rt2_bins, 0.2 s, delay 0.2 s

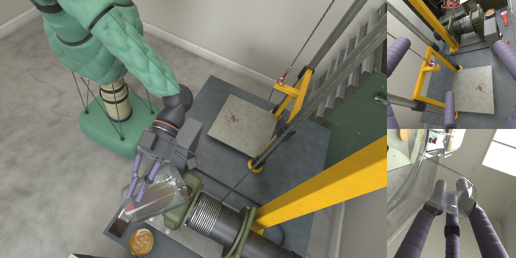R 644 -570 448, 12 -94 -30, 74 -12 66, 16. L 596 202 580, 31 -92 -26, -95 -29 -9, 102. Camera 765 -656 964, -15 50 -85, 88 46 11

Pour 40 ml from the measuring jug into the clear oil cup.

0 129 130 129 127 130 128 254 128 128 128 128 128 128 0
